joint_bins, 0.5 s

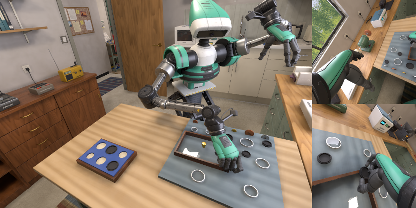R joints 61 55 -50 94 48 -66 36, 619 -292 32, 0 0 -100, 100 -3 0, 28, tips 16 17 107, 16 76 108, 7 44 75, -10 40 66, -21 39 60. L joints 124 27 -73 98 79 -102 68, 493 27 362, 0 0 -100, -100 0 0, 96, tips 15 12 123, 21 -106 124, 4 -106 125, -13 -107 122, -28 -104 102. Torso joints 197. Base. Camera 905 -671 564, -81 31 -49, 39 92 -8

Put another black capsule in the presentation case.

128 128 128 128 128 128 128 55 128 131 127 129 123 127 128 128 126 128 128 126 128 128 128 128 128 128 128 128 128 128 255 128 128 128 128 128 128 128 128 128 128 128 128 128 128 128 128 128 128 128
